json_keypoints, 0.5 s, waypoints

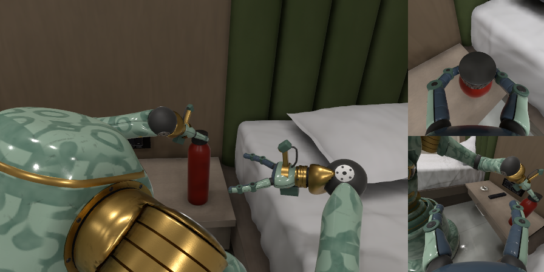R 394 -68 303, -30 94 -17, 94 32 15, 83, tips 0 -50 96, 0 49 97. L 587 191 214, 83 5 -55, 6 -100 -1, 37, tips 0 26 96, 0 -22 96. Camera -63 -340 637, 70 55 -45, 63 -78 3
{"right": {"points": [429.1, -180.9, 323.4, 345.2, -84.7, 295.4, 441.8, -51.5, 310.4], "thumb": [0.0, -49.5, 96.5], "index": [0.0, 49.0, 96.9]}, "left": {"points": [486.9, 185.0, 280.6, 588.3, 163.0, 214.0, 584.9, 219.9, 214.4], "thumb": [0.0, 25.7, 95.8], "index": [0.0, -22.2, 96.2]}}

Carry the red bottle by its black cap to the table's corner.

{"right": {"points": [429.3, -180.7, 323.4, 345.4, -84.5, 295.3, 442.0, -51.3, 310.5]}, "left": {"points": [474.5, 184.5, 289.8, 576.4, 148.3, 222.5, 571.3, 233.5, 223.0], "thumb": [0.0, 42.4, 95.9], "index": [0.0, -42.6, 95.9]}}
